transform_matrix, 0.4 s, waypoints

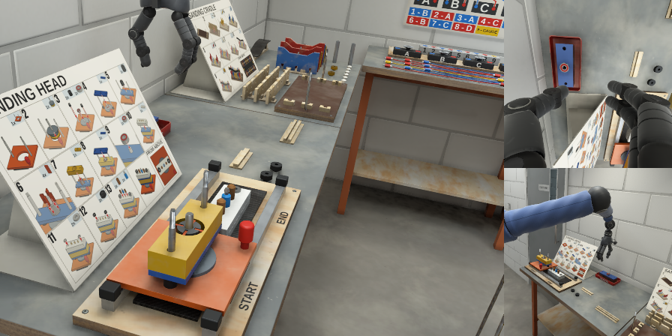R 873 -434 222, -1 2 -100, -100 9 2, 67, tips 0 -45 176, 15 44 178, -15 44 178. Base. Camera 494 626 521, 13 -89 -44, -98 -19 10
matrix: -0.092 -0.996 -0.014 0.873 -0.996 0.092 0.019 -0.434 -0.018 0.016 -1.000 0.222; gripper: 0.067; thumb: 0.000 -0.045 0.176; index: 0.015 0.044 0.178; middle: -0.015 0.044 0.178
base: 0.000 0.000 0.000

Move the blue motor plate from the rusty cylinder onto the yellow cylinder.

matrix: -0.087 -0.996 -0.006 0.947 -0.996 0.087 0.002 -0.452 -0.002 0.006 -1.000 0.151; index: 0.015 0.045 0.178
base: 0.001 0.000 0.000
